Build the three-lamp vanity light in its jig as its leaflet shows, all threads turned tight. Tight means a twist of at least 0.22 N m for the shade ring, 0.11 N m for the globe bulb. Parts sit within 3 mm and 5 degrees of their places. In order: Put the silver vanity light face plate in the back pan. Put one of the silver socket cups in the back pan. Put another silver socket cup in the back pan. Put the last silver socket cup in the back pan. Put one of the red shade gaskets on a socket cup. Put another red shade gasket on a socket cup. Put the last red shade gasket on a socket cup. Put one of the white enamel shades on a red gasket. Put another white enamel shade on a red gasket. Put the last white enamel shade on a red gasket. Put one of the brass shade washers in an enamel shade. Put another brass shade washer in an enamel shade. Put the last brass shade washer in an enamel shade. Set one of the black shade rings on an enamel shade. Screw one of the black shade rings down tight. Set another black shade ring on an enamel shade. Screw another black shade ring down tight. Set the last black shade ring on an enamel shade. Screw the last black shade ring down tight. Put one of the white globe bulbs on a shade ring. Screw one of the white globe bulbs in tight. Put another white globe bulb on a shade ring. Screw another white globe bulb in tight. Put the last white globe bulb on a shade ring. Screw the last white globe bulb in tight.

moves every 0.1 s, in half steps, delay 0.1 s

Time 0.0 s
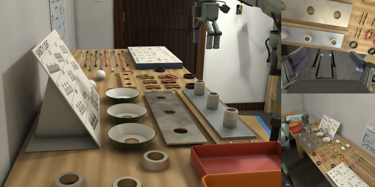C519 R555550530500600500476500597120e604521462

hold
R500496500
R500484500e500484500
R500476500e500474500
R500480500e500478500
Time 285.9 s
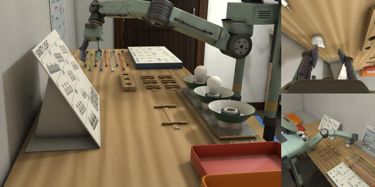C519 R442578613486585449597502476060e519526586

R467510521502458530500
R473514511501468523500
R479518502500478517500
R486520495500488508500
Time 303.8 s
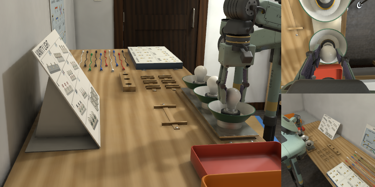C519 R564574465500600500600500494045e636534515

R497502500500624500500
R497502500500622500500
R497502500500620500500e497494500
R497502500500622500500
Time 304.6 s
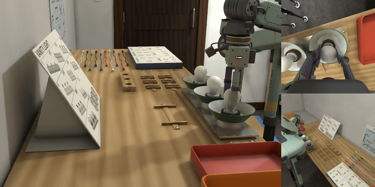C519 R564575464501600500471500404045e636535514

R496502502501620499500e497506497
R497502503501622499500e499494501
R497502503503624500500
R497502503501620499500
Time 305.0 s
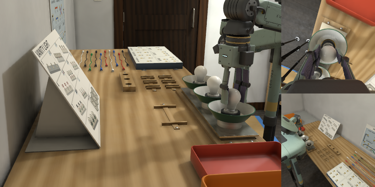C519 R564575464500600499407500463045e636534515

R497502503501622499500e499494501
R499502504501620499500
R499502504501612499500e499500499
R499500504501574499500
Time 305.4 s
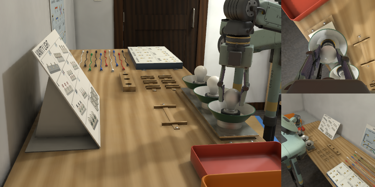C519 R564575464500600500413500549045e636535515

hold
R500500503
R500500503500500500500
hold
R500500500
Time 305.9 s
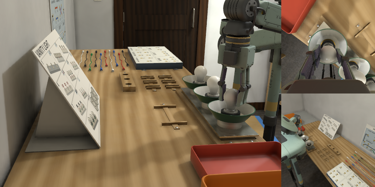C519 R564575464500600500425500567045e636535514

hold
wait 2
R500500503500450500512
R500500503500400500500
R500500503500378500500
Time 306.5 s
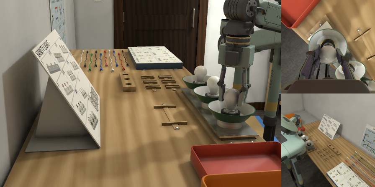C519 R564575464500600500412500547047e636534514

R500500500500378500500
R500500500500378500500
R500500500500378500500
R500500500500380500500
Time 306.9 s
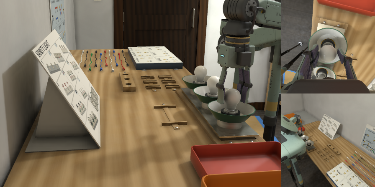C519 R564575465500600500408500461057e636530516

R500500500500376500500
R500500500500380500500e500492503
R500500500499378499500
R500500500499380501500e501498501
